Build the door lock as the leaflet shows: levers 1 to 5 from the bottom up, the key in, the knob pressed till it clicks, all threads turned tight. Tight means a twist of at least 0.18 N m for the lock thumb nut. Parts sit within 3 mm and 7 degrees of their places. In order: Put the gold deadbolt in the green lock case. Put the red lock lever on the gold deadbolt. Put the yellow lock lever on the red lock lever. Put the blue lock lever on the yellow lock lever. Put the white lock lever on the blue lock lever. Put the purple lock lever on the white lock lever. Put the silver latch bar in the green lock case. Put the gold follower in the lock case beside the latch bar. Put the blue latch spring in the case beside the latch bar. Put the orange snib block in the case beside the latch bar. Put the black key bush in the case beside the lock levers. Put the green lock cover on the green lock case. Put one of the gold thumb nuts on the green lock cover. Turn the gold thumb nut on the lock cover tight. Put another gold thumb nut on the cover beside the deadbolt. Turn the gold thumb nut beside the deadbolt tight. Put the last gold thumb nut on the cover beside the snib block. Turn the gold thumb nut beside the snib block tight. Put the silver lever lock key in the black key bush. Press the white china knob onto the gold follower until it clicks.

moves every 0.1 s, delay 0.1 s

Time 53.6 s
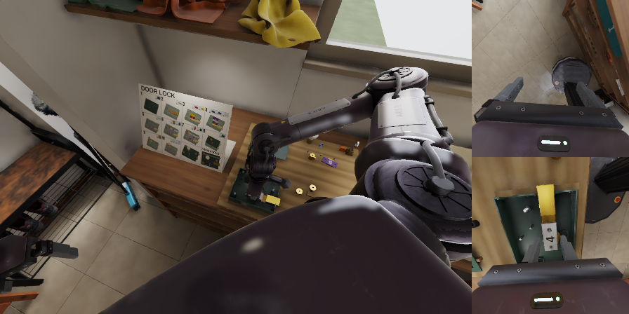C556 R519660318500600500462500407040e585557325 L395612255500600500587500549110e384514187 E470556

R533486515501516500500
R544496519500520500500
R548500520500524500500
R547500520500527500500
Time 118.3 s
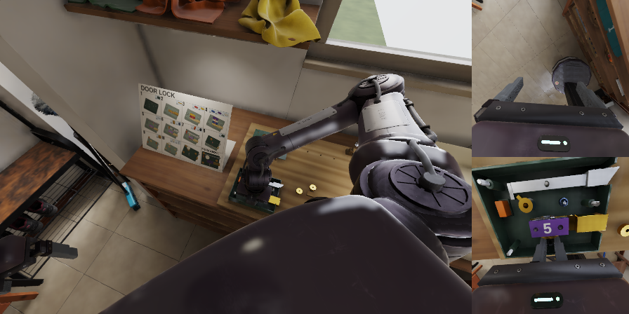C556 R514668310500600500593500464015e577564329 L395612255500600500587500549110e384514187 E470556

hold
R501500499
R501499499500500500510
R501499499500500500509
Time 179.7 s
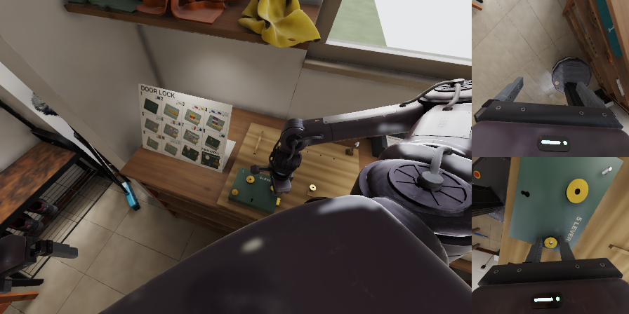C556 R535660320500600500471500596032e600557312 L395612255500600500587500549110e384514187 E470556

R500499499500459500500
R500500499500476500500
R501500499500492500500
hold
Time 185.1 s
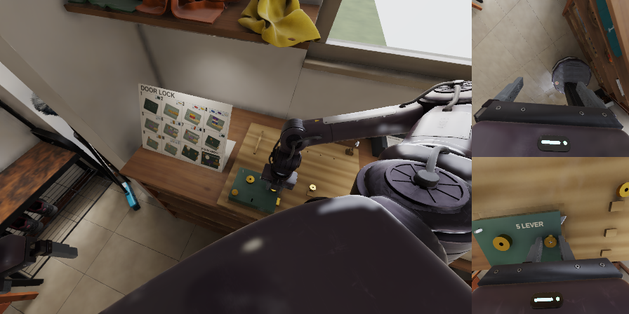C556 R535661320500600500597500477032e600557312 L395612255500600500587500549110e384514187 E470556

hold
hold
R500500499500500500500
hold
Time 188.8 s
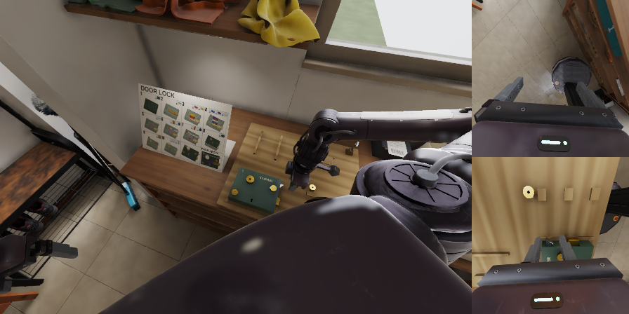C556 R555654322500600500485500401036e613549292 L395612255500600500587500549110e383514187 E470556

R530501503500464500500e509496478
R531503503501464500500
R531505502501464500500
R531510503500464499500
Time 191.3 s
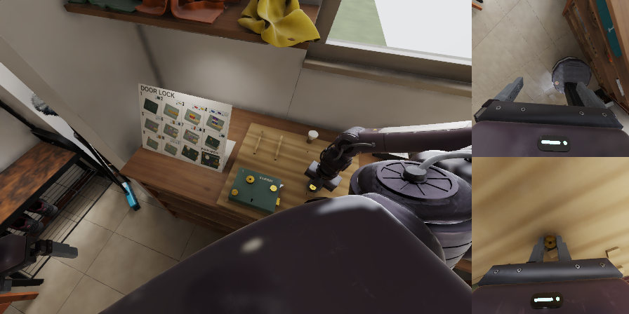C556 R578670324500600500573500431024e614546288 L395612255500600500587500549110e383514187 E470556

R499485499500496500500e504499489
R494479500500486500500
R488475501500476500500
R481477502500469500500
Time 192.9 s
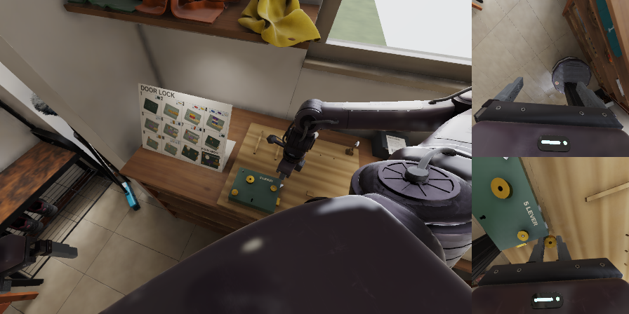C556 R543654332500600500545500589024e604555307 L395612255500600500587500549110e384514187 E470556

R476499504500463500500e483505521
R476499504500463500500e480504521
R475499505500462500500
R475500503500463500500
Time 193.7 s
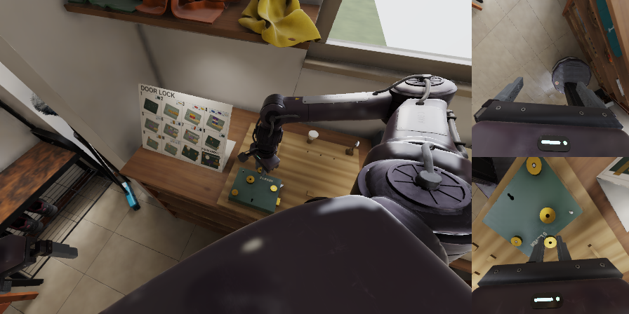C556 R520654337500600500436500577024e586561324 L395612255500600500587500549110e384514187 E470556

R468501505500465500500e465493521
R475503505501473500500e471492516
R484505503501481500500e480495510
R493503500500490501500
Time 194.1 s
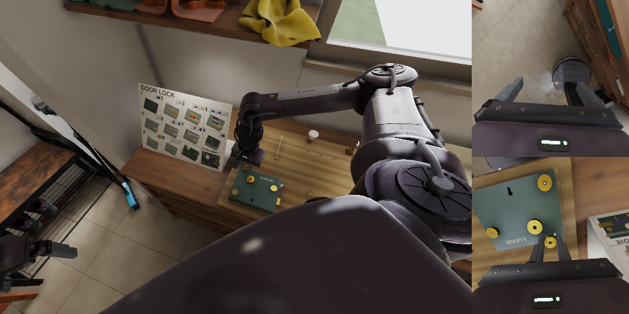C556 R508655340501600500408501540024e575558331 L395612255500600500587500549110e384514186 E470556

hold
hold
R501500500
R500500500
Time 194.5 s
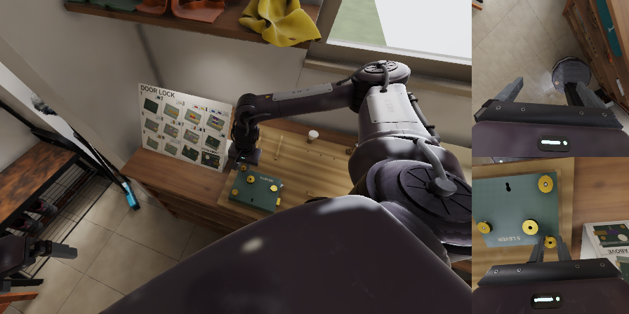C556 R507655340500600500406500535024e574558331 L395612254500600500587500549110e384514186 E470556

hold
R501501500
R501503500
R501504500
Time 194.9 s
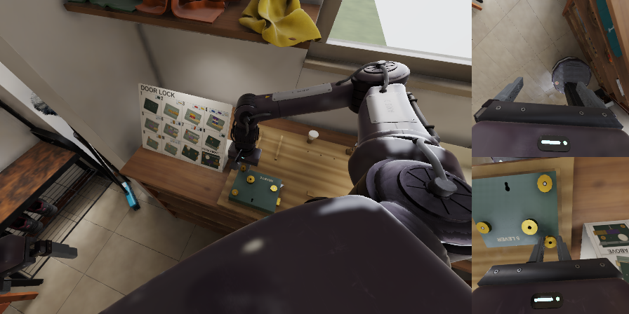C556 R507656340500600500406500535024e574558331 L395612255500600500587500549110e384514186 E470556

R500504500
R500504499
R501504499
hold
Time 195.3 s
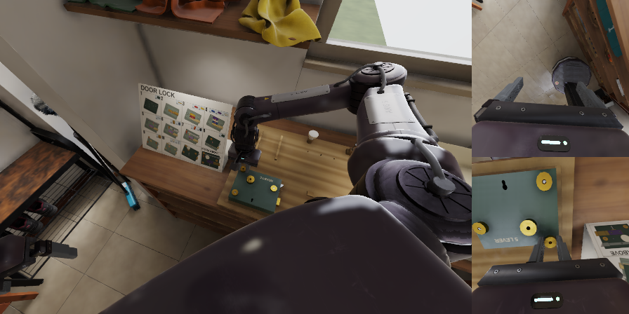C556 R507658340500600500406500535024e574559331 L395612255500600500587500549110e384514186 E470556

hold
hold
R500501499
R500503499
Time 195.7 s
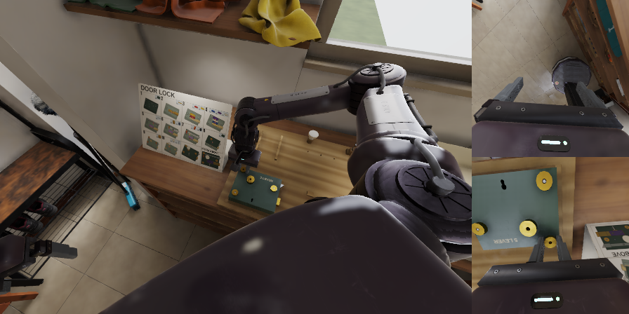C556 R507659340500600500406500535024e574559331 L395612254500600500587500549110e384514186 E470556

R501503499
R501502499500503500500
R500501499500517500500
R500501499500533500500
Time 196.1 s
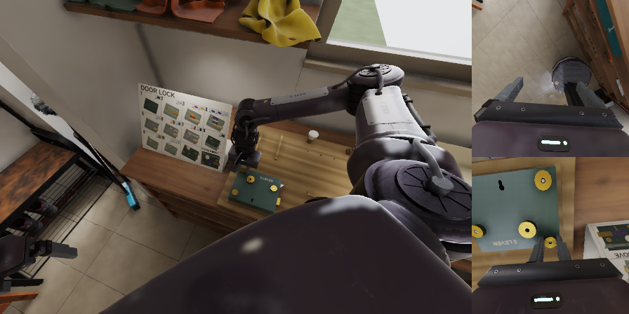C556 R507660340500600500411500545024e573560331 L395612255500600500587500549110e384514186 E470556

R500501499500546500500
R500501499500555500500
R500501500500558500500
R500501500500558500500
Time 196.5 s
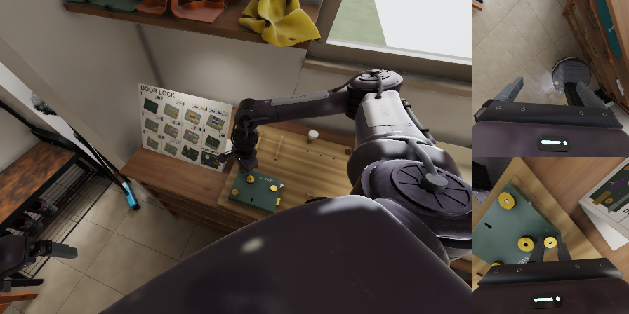C556 R507660340500600500468500595024e574563330 L395612255500600500587500549110e384514187 E470556

R500501500500558500500
R500501500500559500500e498503500
R500501500500558500500
R500501500500558500500
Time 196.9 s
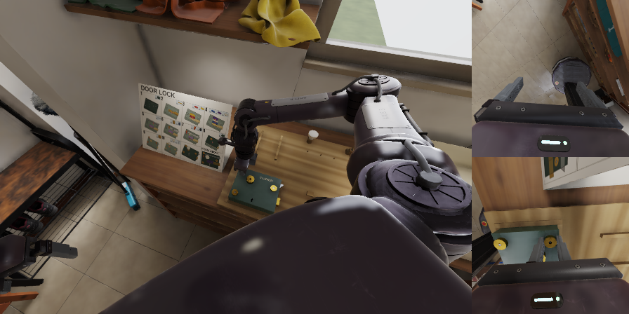C556 R507660340500600500552500585024e574565330 L395612255500600500587500549110e384514187 E470556

R500501501500558500500
R500501501501559500500
R500501501501559500500
R500501501501558500500
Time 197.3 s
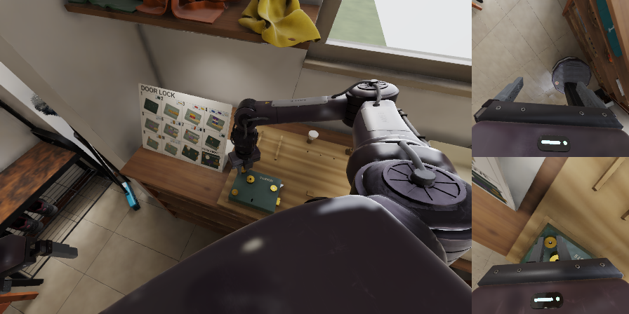C556 R507660340500600500599500514024e575568329 L395612255500600500587500549110e384514187 E470556

R500501501501558500500e500502500
R500501501501558500500e498496502
R501501500500558501500
R500501499500559501500
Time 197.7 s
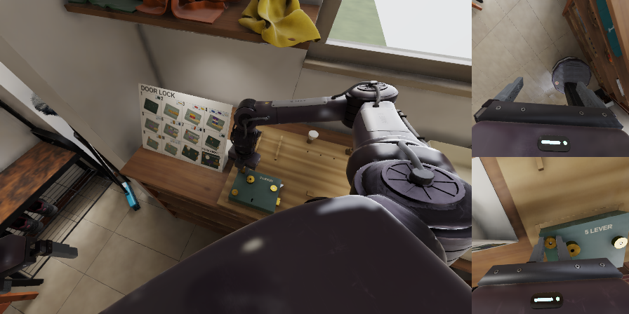C556 R507660340500600500574500432022e575568329 L395612255500600500587500549110e384514187 E470556

R500501500500558500500e498501501
R500501500500558500500e497496503
R500501500500558500500
R500501500500558500500
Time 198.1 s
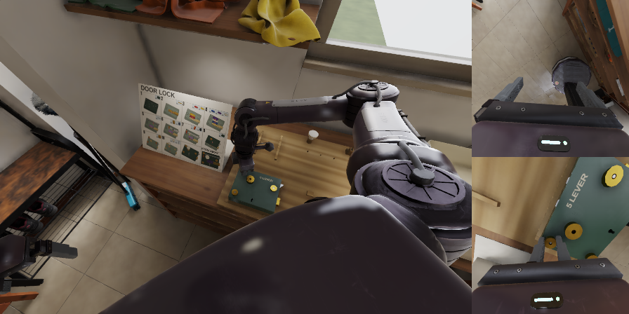C556 R507660341500600500495500400022e575568329 L395612255500600500587500549110e384514187 E470556

R500501500500559500500e498499501
R500500500500559500500
R500500500500558500500e498502500
R500501501500557500500
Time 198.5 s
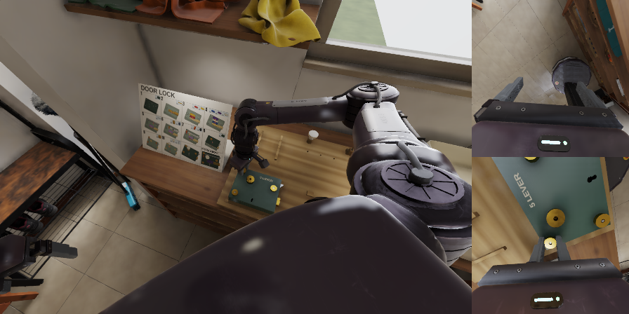C556 R507660340500600500420500441022e575569329 L395612255500600500587500549110e384514187 E470556

R500500501501551500500
R500501501501542500510
R500500501500524500500
R500500501500508500500
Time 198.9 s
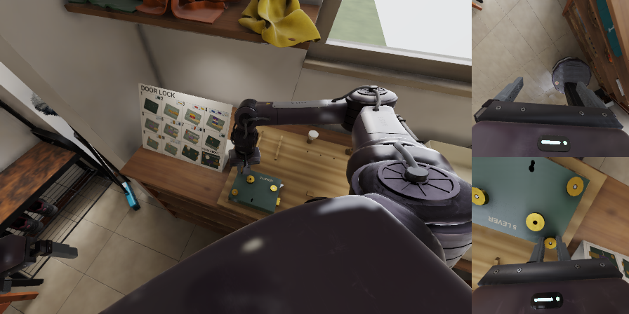C556 R507660340500600499400500496022e576571328 L395612255500600500587500549110e384514187 E470556

hold
hold
R501500499
R501500498500497500500
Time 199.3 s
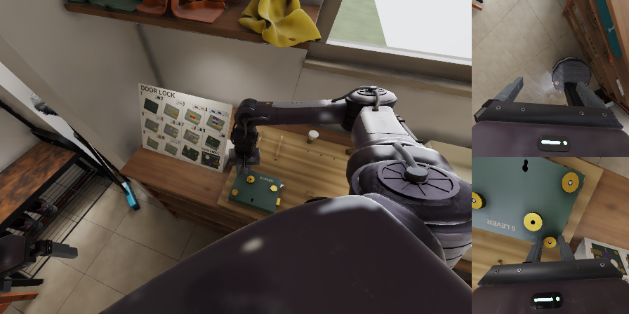C556 R507661340500600500400500497032e576571328 L395612254500600500587500549110e384514186 E470556

R501499498500483500500e499496502
R501498499500467500500
R501498500500454500500
R501499499500446500500
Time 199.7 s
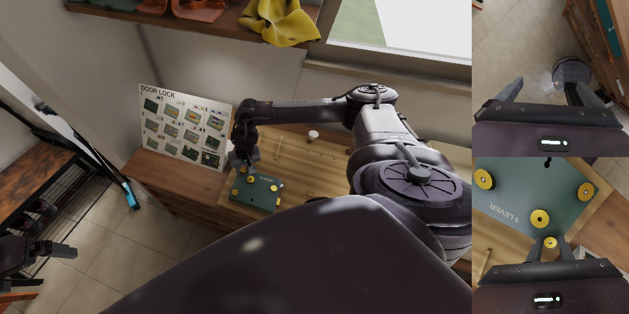C556 R507660340500600500411500454032e575569328 L395612255500600500587500549110e384514186 E470556

R500499500500442500500e498493503
R501499499500442500500
R500499499500442500500
R501500499500442500500
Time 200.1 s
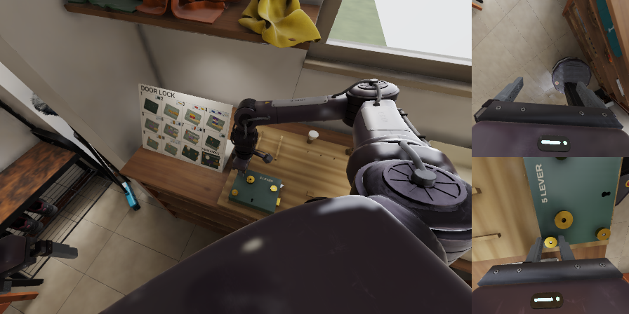C556 R507660340501600500480500402032e575567329 L395612255500600500587500549110e384514186 E470556

R501499500500442500500e498493503
R501499500500442500500
R500499499500442500500
R500500499500443500500
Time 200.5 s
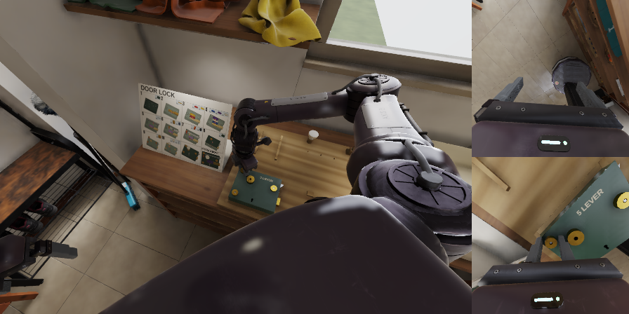C556 R507660340501600500563500423032e574564330 L395612255500600500587500549110e384514186 E470556

R500500499500442501500e497494502
R501500499500442500500
R501499500500443500500
R501499499500442500500
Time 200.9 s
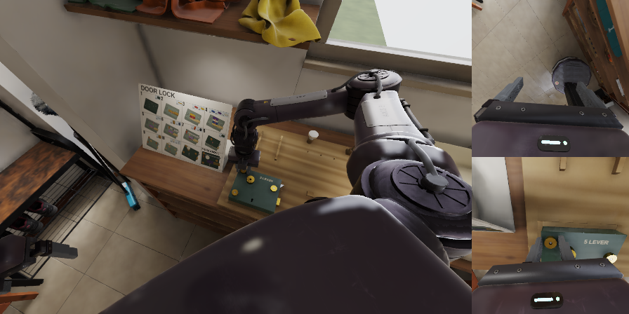C556 R507660340500600500600500500032e573562331 L395612255500600500587500549110e384514186 E470556

R501499499500442500500e495492503
R501500499500442500500
R500499500500442501500
R500499499500442500500
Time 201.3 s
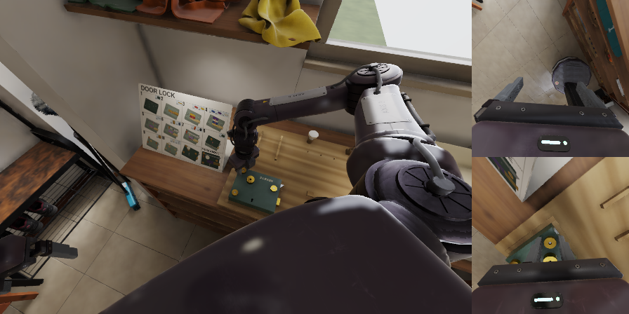C556 R507660340500600500563500578032e573559332 L395612254500600500587500549110e384514186 E470556

R501499499500442500500
R501499499500443500500e494490503
R501500499500443500500
R500499500500443500480
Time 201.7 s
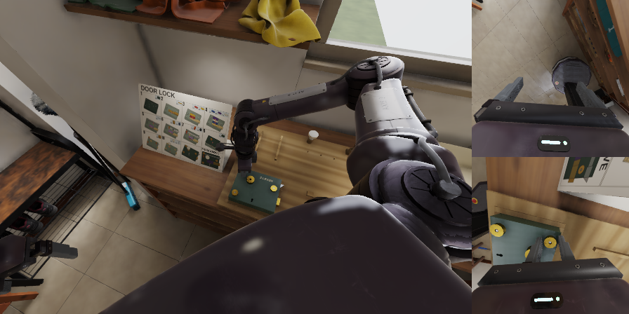C556 R507660340500600500480500598032e571555333 L395612254500600500587500549110e384514186 E470556

R501500499500449500500
R501499499500459500500
R501499499500477500500
R500499500500492500500
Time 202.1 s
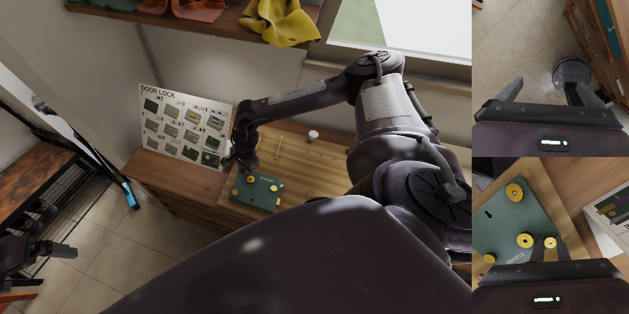C556 R507660340500600500428500570022e570554333 L395612254500600500587500549110e384514186 E470556

hold
hold
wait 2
R500499500500518500500
R500499499500536500500
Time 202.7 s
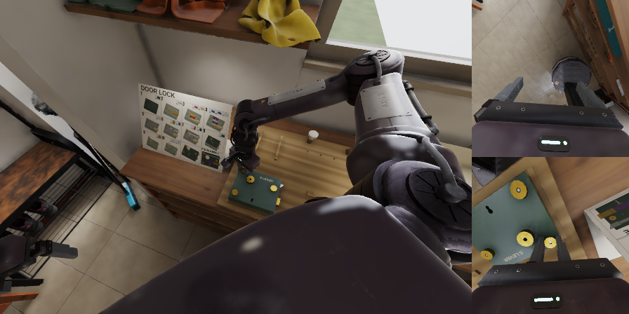C556 R507660340500600500430500571022e570554333 L395612255500600500587500549110e384514186 E470556

R500499499500548500500
R500499499500555500500e502506499
R500499499500557500500
R500499499500557500500
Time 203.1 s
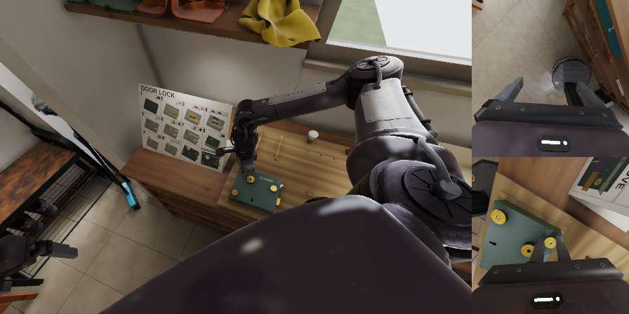C556 R507661340500600500498500600022e572557332 L395612255500600500587500549110e384514186 E470556

R500499499501558500500e502506499
R500499500501558500500
R500499500500558500500
R500499500501558500500e501506499
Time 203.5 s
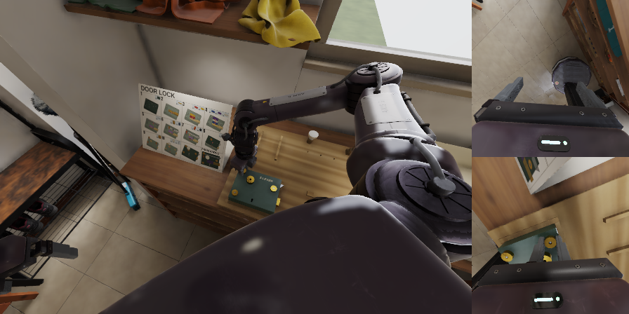C556 R507660340500600500576500565022e573560331 L395612254500600500587500549110e384514186 E470556

R500499500501558500500
R500499500501558500500
R500499500500558500500e501505499
R500499500500558500500
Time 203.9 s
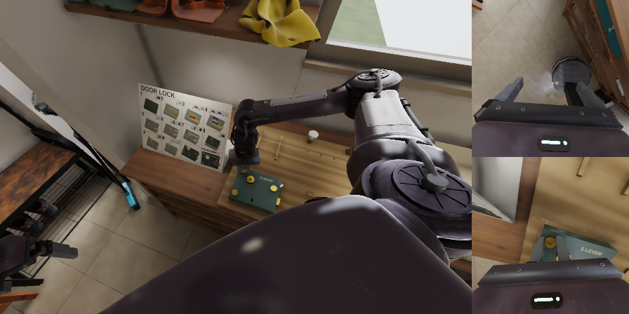C556 R507660340500600500598500482022e574563330 L395612255500600500587500549110e384514186 E470556

R501499500501558500500
R501499500501558500500e500504499
R501499500500558500500
R501499500500558500500
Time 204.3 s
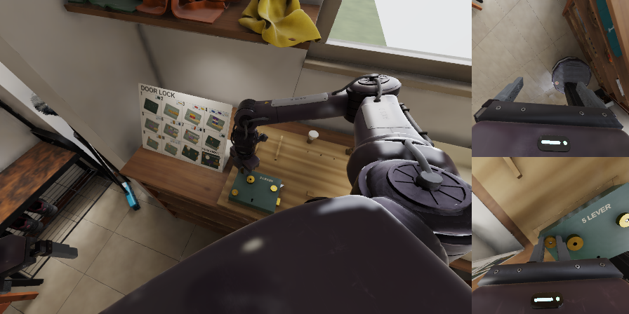C556 R507661340500600500548500412022e575565330 L395612255500600500587500549110e384514186 E470556

R501499500500558500500
R501499499500558500500
R501499499500558500500e499503500
R501499499500558500500
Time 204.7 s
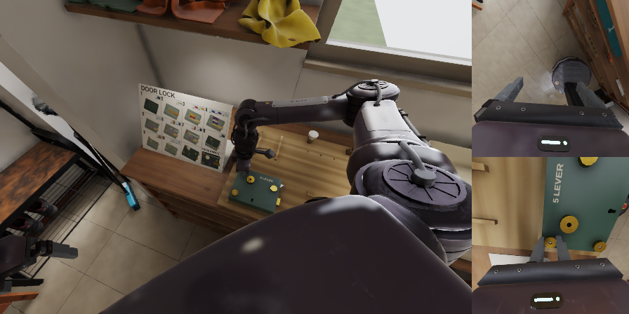C556 R507660340500600500462500407022e575568329 L395612254500600500587500549110e384514186 E470556

R501499499500558500500
R501499499500556500500
R501499499500550500500
R501499499500541500510
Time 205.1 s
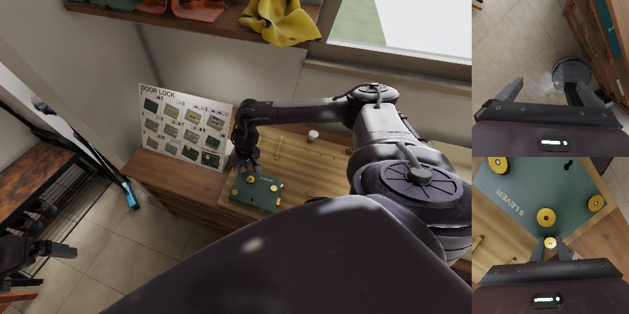C556 R507660340500600500405500468022e576570328 L395612254500600500587500549110e384514186 E470556

R501499499500524500500e498499501
R500499499500508500500
hold
R501499499500500500500
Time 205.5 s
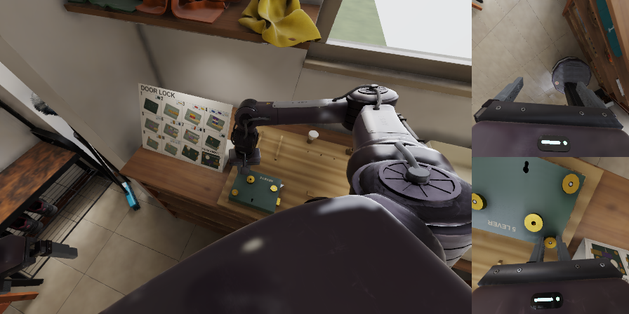C556 R507660340500600500400500498032e576570328 L395612254500600500587500549110e384514186 E470556

hold
R501500499500497500500
R501500499500482500500
R500500499500466500500
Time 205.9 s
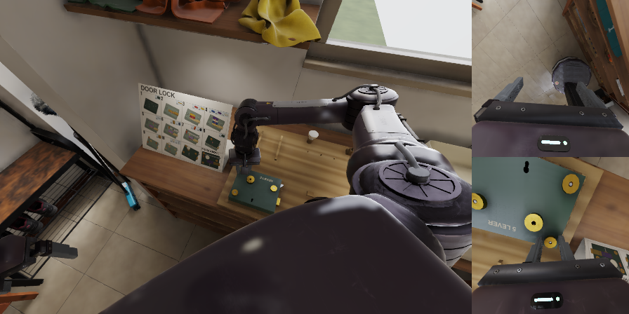C556 R507660340500600500400500492032e576570328 L395612255500600500587500549110e384514186 E470556

R500499499500454500500
R501499500500446500500
R501499500500443500500e497494503
R501500499500442500500
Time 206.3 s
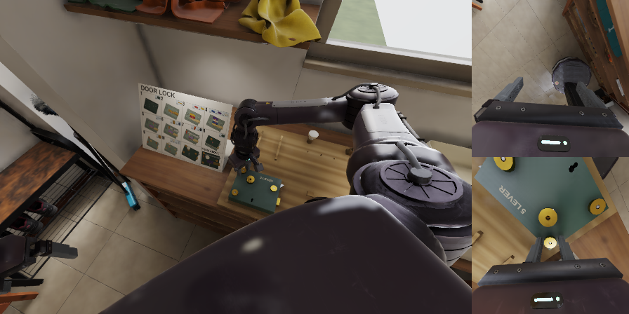C556 R507660340500600500431500428032e575568329 L395612255500600500587500549110e384514186 E470556

R500499499500442500500
R500499499500442500500
R500499499500442500500e497493503
R501500499500442500500
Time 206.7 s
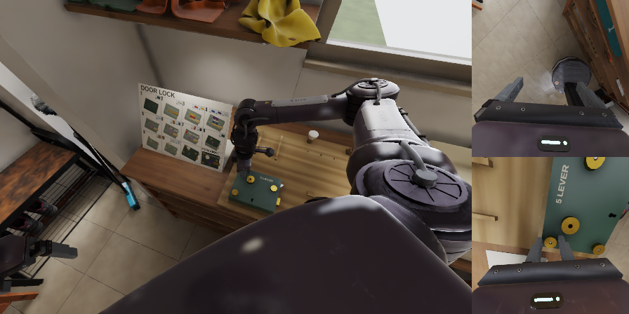C556 R507660340500600500513500401032e575565330 L395612255500600500587500549110e384514186 E470556

R501499500500442500500
R501499499500442500500
R500499499500443501500e496492503
R501500499500442500500
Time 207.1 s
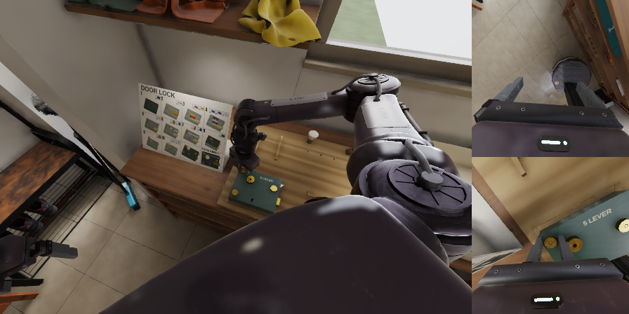C556 R507660340500600500585500447032e574563330 L395612254500600500587500549110e384514186 E470556

R501499500500442500500
R500499499500442500500
R501500499500442500500
R501499499500442500500
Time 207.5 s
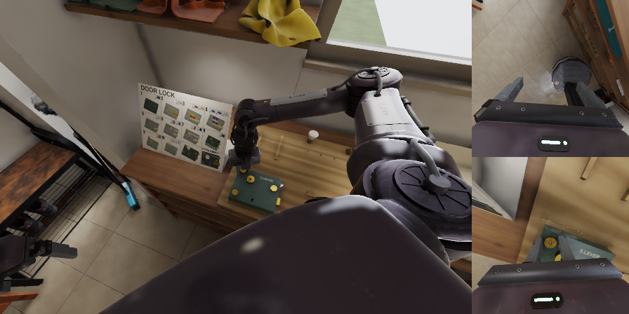C556 R507660340500600500594500533032e573560331 L395612255500600500587500549110e384514186 E470556

R501499499500442500500e495491503
R500500500500443500500
R500499500500443500500
R501499499500442500500
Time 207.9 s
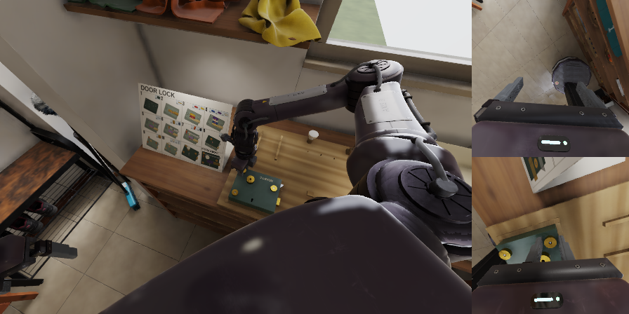C556 R507660340501600500535500594032e572557332 L395612255500600500587500549110e384514186 E470556

R501499499500442500500
R501500499499443500480e496493502
R500500499499449500500
R500500500500459500500
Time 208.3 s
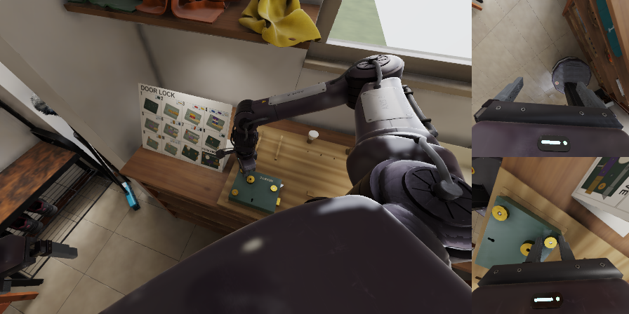C556 R507661340500600500451500587032e570555333 L395612255500600500587500549110e384514187 E470556

R501499499500477500500
R501499499
R500499499500499501500
hold
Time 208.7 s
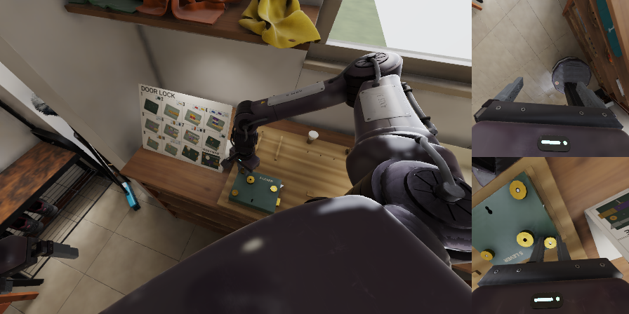C556 R507661340500600500428500569022e570555333 L395613254500600500587500549110e384514187 E470556

hold
hold
R500499499500517500500
R500499499500536500500e500503500
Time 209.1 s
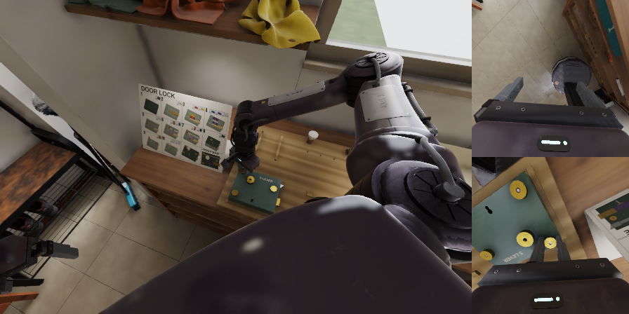C556 R507661340500600500435500576022e571555333 L395613254500600500587500549110e384514186 E470556

R500499499500548500500
R500499499500554500500
R500499499500557500500
R500499499500558500500e500504500
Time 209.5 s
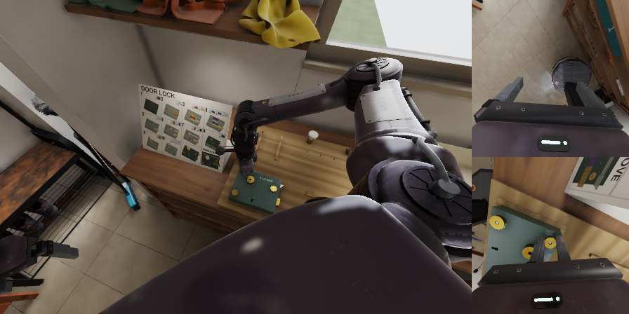C556 R507661340500600500508500600022e572558332 L395612254500600500587500549110e384514186 E470556

R500499499500558500500
R500499499500558500500
R500499499500559500500
R500499499500558500500
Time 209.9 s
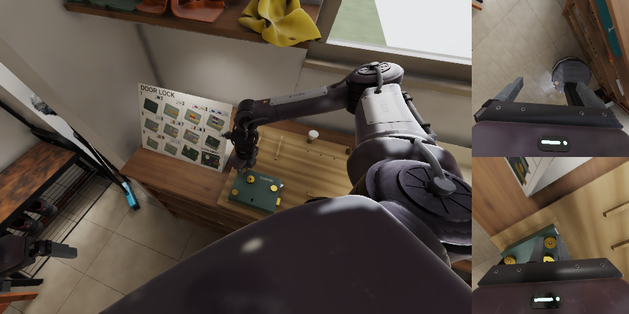C556 R507660340500600500583500556022e573560331 L395612254500600500587500549110e384514186 E470556

R500499499500558500500
R500499499500558500500e498503500
R500499499500558500500
R500499499500557500500
